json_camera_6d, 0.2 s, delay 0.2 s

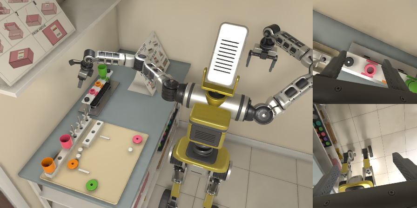R 551 -201 1416, -2 72 70, 94 25 -23, 110. L -451 -136 1597, -39 62 68, 13 -70 71, 74. Base. Camera 1250, 2 -72 -70
{"right": {"position": [0.551, -0.201, 1.416], "rotation": [0.344, -0.651, 0.677, 0.939, 0.254, -0.233], "gripper": 0.110}, "left": {"position": [-0.451, -0.136, 1.597], "rotation": [-0.912, -0.366, -0.187, 0.135, -0.696, 0.705], "gripper": 0.074}, "base": [0.000, 0.000, 0.000]}

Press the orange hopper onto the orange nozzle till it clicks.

{"right": {"position": [0.552, -0.200, 1.417], "rotation": [0.345, -0.650, 0.677, 0.939, 0.254, -0.233], "gripper": 0.110}, "left": {"position": [-0.491, -0.061, 1.546], "rotation": [-0.909, -0.375, -0.181, 0.143, -0.689, 0.711], "gripper": 0.074}, "base": [0.000, 0.000, 0.000]}
